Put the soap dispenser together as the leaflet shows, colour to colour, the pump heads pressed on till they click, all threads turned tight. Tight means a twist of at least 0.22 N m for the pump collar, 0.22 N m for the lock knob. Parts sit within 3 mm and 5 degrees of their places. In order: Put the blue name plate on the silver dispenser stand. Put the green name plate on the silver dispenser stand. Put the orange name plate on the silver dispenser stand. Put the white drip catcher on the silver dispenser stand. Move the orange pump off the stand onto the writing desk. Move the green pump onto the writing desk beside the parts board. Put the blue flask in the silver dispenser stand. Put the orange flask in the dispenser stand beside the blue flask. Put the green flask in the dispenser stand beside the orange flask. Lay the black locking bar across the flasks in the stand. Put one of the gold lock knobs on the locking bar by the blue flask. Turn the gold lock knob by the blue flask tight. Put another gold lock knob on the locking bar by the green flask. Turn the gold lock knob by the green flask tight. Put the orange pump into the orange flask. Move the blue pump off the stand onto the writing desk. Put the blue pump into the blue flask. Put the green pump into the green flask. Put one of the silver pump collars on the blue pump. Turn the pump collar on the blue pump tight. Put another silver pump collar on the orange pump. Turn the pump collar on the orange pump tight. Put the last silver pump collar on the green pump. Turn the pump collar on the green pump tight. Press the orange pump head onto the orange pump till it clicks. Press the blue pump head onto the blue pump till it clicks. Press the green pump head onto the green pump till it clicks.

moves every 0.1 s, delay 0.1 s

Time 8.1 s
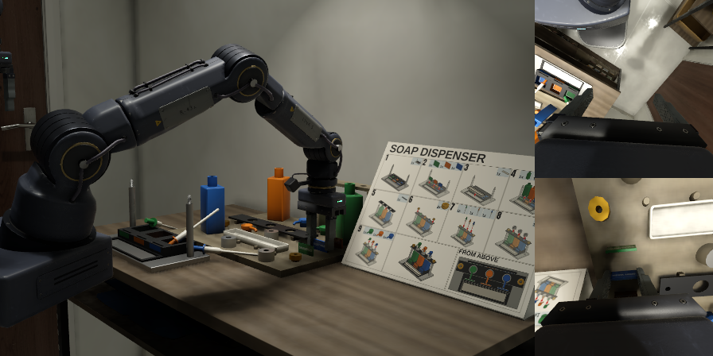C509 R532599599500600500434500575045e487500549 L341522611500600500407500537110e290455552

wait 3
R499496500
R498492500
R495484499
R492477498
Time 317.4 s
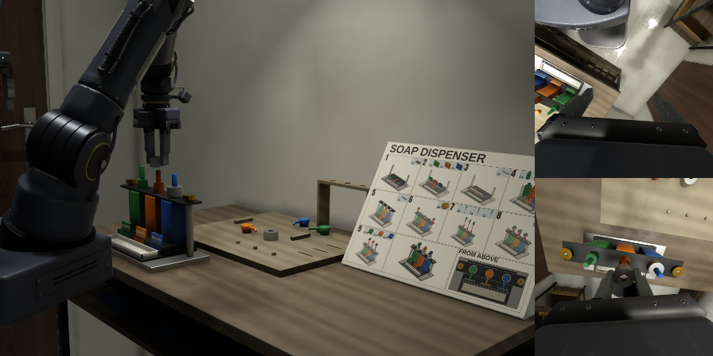C509 R437553613500600500581500442035e455463544 L341522611500600500407500537110e290455552

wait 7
R500501499
R501503499
R501504499
R500505499
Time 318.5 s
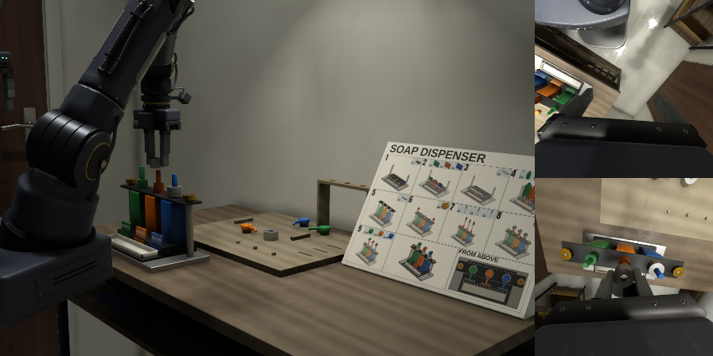C509 R437554613500600500581500442035e455463544 L341522611500600500407500537110e290455552

R500505499
R500505499
R500505499
R500505499
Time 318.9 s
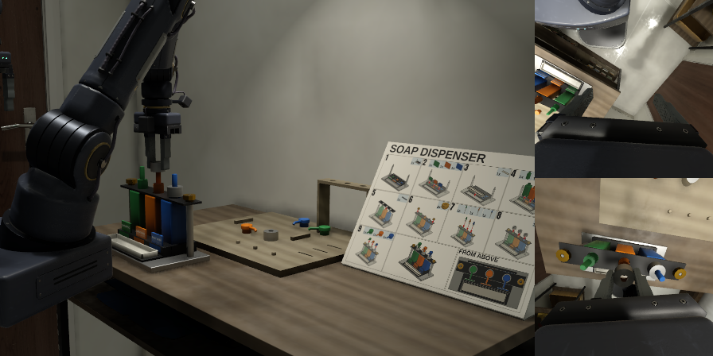C509 R437556613500600500581500442035e455463545 L341522611500600500407500537110e290455552

R500505499
R500505499
R499505499
R499505499
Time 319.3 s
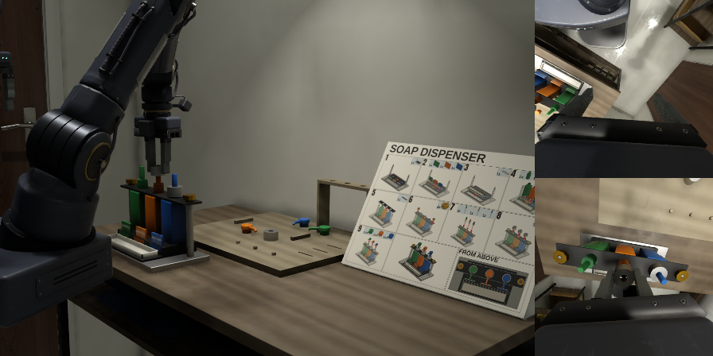C509 R437558613500600500581500442035e456464546 L341522611500600500407500537110e290455552

R500505499
R500505499
R500504499
R500504499
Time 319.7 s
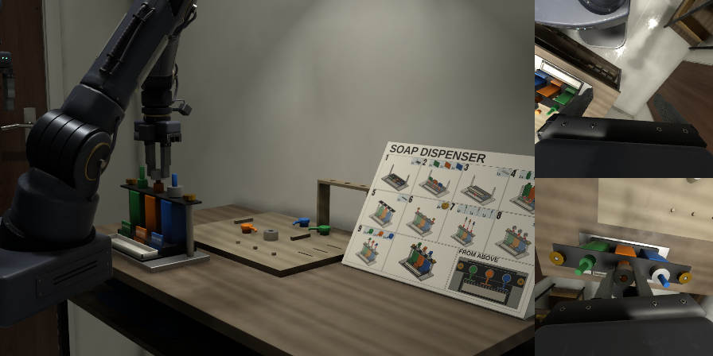C509 R437561613500600500581500442035e456465547 L341522611500600500407500537110e290455552

R500505499
R500505499
R500505499
R500505499
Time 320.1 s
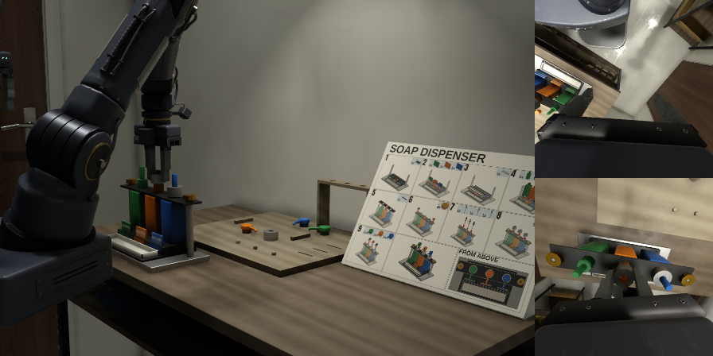C509 R437563613500600500581500442035e456465548 L341522611500600500407500537110e290455552

R500505499
R500505499
R500504499
hold
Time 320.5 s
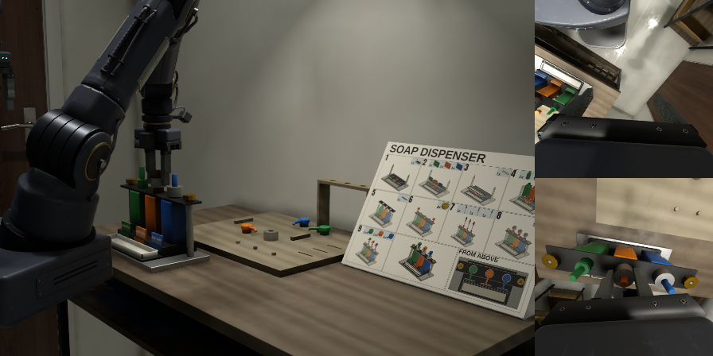C509 R437565613500600500581500442035e456466549 L341522611500600500407500537110e290455552

R500499499
hold
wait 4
R500500499500521500500
R500500499500542500500
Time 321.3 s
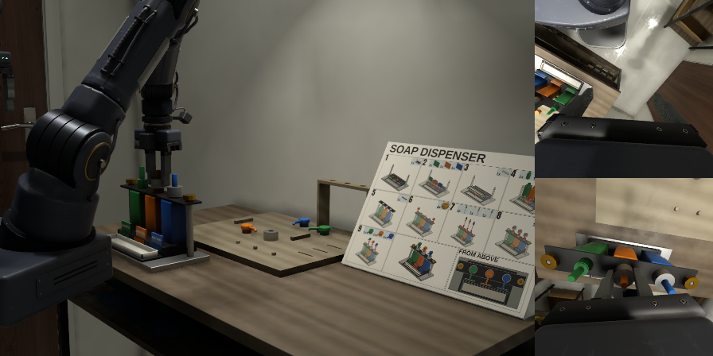C509 R437565613500600500581500442035e456466549 L341522611500600500407500537110e290455552

R500500499500552500500
R500500499500554500500
R500500499500555500500
R500500499500553500500
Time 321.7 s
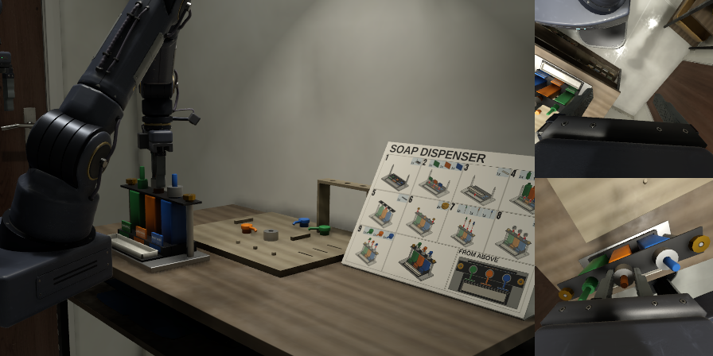C509 R437566613500600500527500404035e452464549 L341522611500600500407500537110e290455552

R500500499500554500500
R500500499500555500500
R500500499500554500500
R500500499500554500500
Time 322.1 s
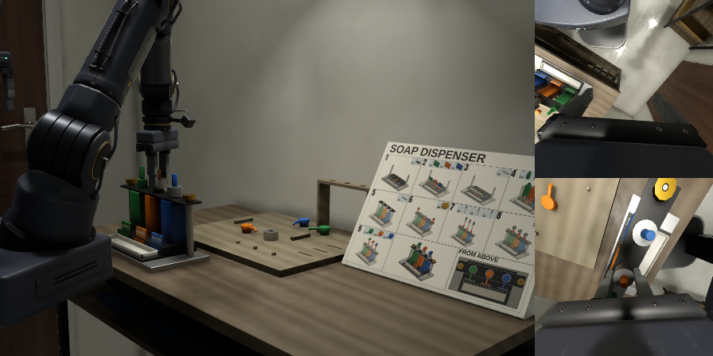C509 R437566613500600500453500412035e447462550 L341522611500600500407500537110e290455552

R500500499500553499500
R500500499500553499500
R500500499500555500500
R500500499500554500500
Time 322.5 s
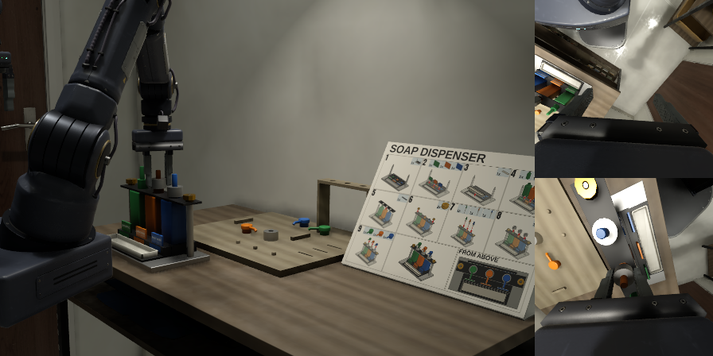C509 R437566613500600500405500469035e441460550 L341522611500600500407500537110e290455552

R500500499500554500500
R500500499500554500500
R500500499500553500500
R500500499500554500500e479498505
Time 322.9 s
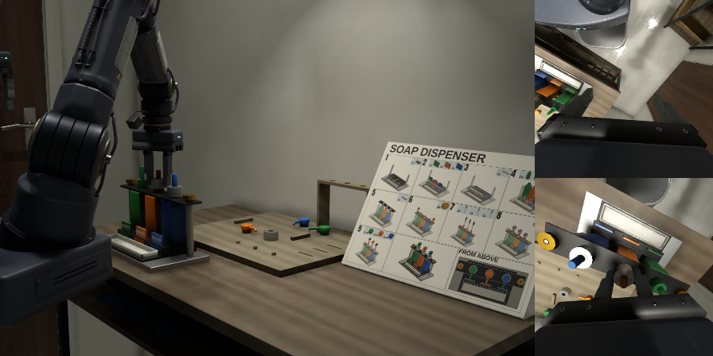C509 R437566613500600500410500544035e435459551 L341522611500600500407500537110e290455552

R500500499500553500500
R500500499500555499500
R500500499500555499500
R500500499500553500500
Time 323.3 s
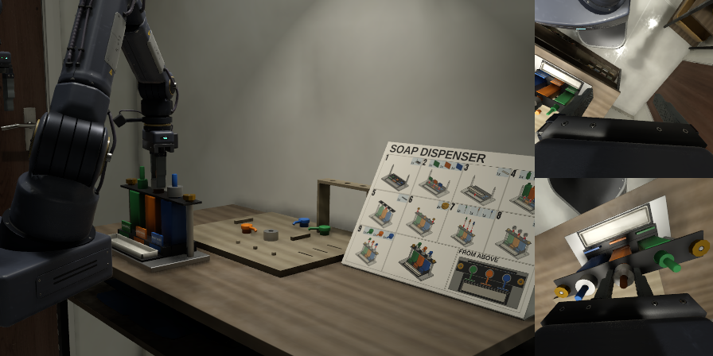C509 R437566613500600500467500594035e427458553 L341522611500600500407500537110e290455552

R500500499500554500500
R500500499500555500500
R500500499500555500500
R500500499500550500500
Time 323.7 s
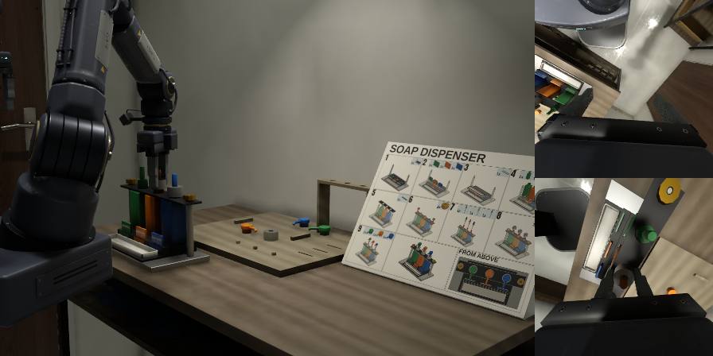C509 R437566613500600500542500591035e418459555 L341522611500600500407500537110e290455552

R500500499500533500500
hold
R500500499500502500500
hold
